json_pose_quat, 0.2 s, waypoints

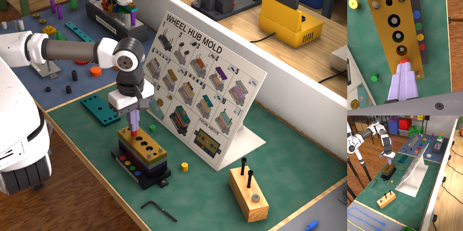R 580 110 997, 0 0 -100, -100 1 0, 0. Base. Camera 56 -748 1861, 47 61 -64, 79 -61 0
{"arm": {"position": [0.580, 0.110, 0.997], "rotation": [0.000, 0.704, -0.710, 0.001], "gripper": 0.000}, "base": [0.000, 0.000, 0.000]}

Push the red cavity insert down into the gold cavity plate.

{"arm": {"rotation": [0.001, 0.704, -0.710, 0.000]}}
